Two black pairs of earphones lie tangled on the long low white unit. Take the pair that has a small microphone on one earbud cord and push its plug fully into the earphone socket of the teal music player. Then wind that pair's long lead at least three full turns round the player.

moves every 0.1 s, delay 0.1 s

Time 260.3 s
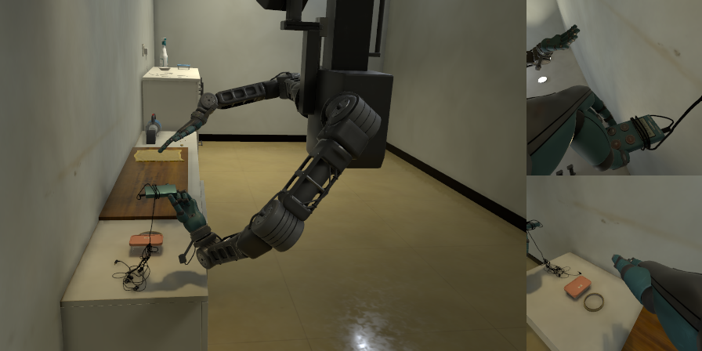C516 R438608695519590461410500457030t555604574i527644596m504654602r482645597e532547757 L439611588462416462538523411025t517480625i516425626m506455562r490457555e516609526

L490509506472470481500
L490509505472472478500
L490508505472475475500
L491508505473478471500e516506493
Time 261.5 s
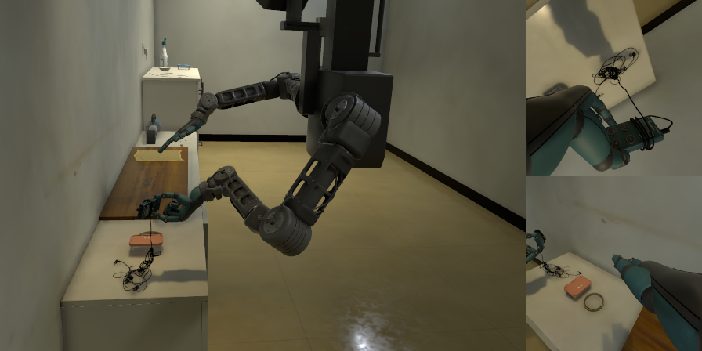C516 R438608695519590461410500457030t555604574i527644596m504654602r482645597e532547757 L428622590403494477506400501025t517480624i516425626m506455562r490457555e518612528

L501500482499475462500
L501499482502471464500
L501500489504475471500e468477527
L501500492503481481500e462460496
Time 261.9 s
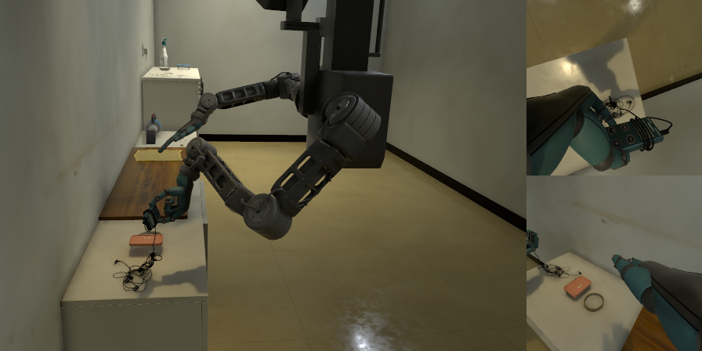C516 R438608695519590461410500457030t555604574i527644596m504654602r482645597e532547757 L430624584425540448458410491025t517480624i516425626m506455562r490457555e507607543

L500500491502485489500e469463488
L499501490501487492500e479473494
L500502495502489492500e485478498
L500500497502490492500e486479499
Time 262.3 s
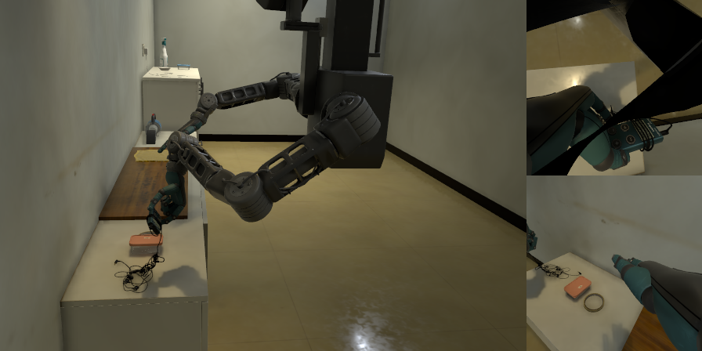C516 R438608695519590461410500457030t555604574i527644596m504654602r482645597e532548757 L431625580442551437448417480025t517480624i516425626m506455562r490457555e497594539

L499500497502489492500e488481501
L497501497504482489500e487480508
L495502498508471485500t501473492e484474516
L492502501511463484500e482469520
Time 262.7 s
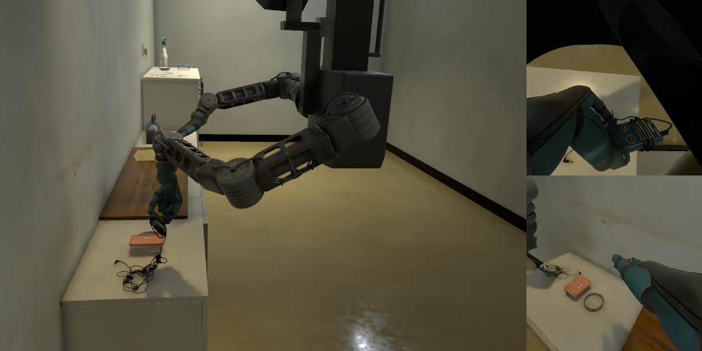C516 R438608695519590461410500457030t555604574i527644596m504654602r482645597e532547757 L431626579463561430444425465025t517480624i516425626m506455562r490457555e492588541

L490502502512460485500e484468518
L490502502513459487500e487471514
L489503500514458489500e492478510
L487503501514458493500e496488505
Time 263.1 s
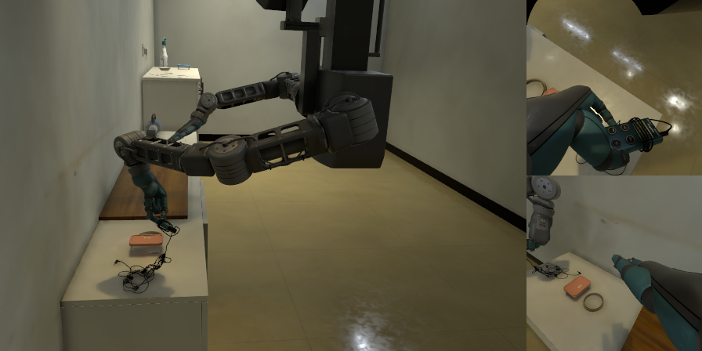C516 R438608695519590461410500457030t555604574i527644596m504654602r482645597e532547757 L429627580517576437463446424025t517480624i516425626m506455562r490457555e486575548

L485504501514457496500
L482505501513457498500
L480506499512457500500
L482507495509457502500
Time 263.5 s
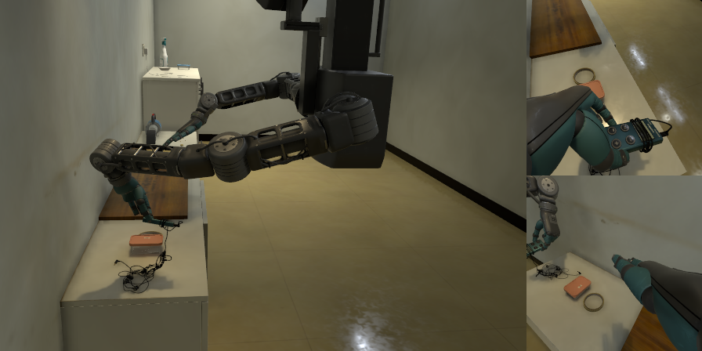C516 R438608695519590461410500457030t555604574i527644596m504654602r482645597e532547757 L424629582550583476515464408025t516480624i516425626m506455562r490457555e485573547

L486507491507456503500
L492508488507455504500
L499508488507455505500
L506510490508456507500
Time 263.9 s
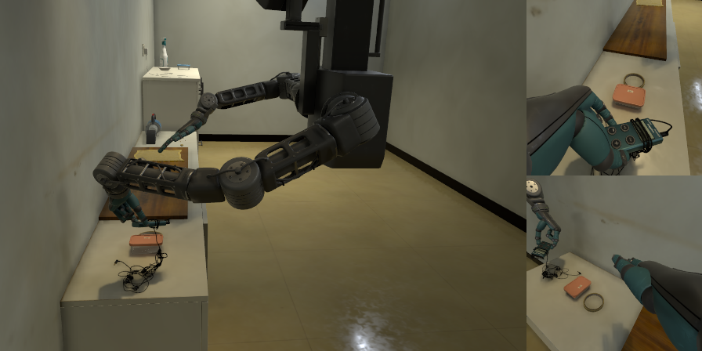C516 R438608695519590461410500457030t555604574i527644596m504654602r482645597e532547757 L418632580545586523575477438025t516480624i516425626m506455562r490457555e498588523

L511510493509457510500
L512509496509463511500
L510506498508471511500
L505503500506482509500
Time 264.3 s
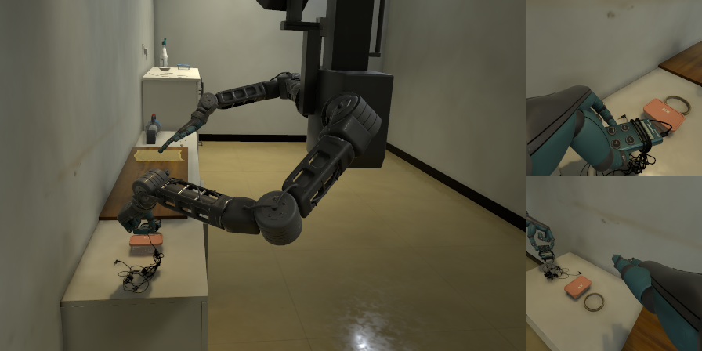C516 R438608695519590461410500457030t555604574i527644596m504654602r482645597e532547757 L421636578512586549599495484025t516480624i516425626m506455562r490457555e520600508

L501501500
hold
hold
hold
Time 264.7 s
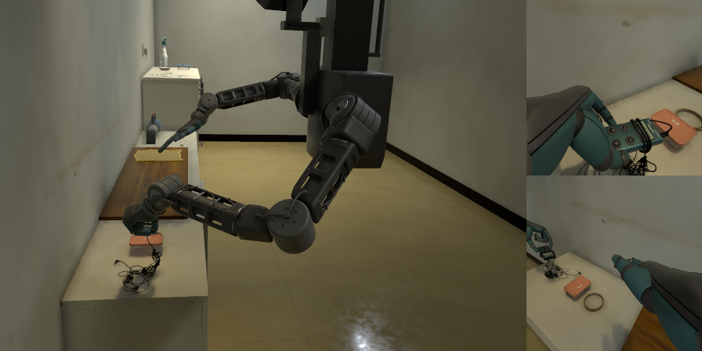C516 R438608695519590461410500457030t555604574i527644596m504654602r482645597e532547757 L421636578505585552600500490025t516480624i516425626m506455562r490457555e523602507

hold
hold
hold
hold
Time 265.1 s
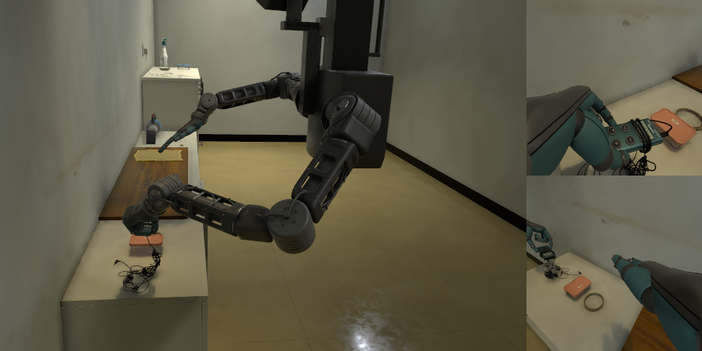C516 R438608695519590461410500457030t555604574i527644596m504654602r482645597e532547757 L421636578506585552599500490025t516480624i516425626m506455562r490457555e523602507

hold
hold
L494499499502499500500
L486499497503498500500
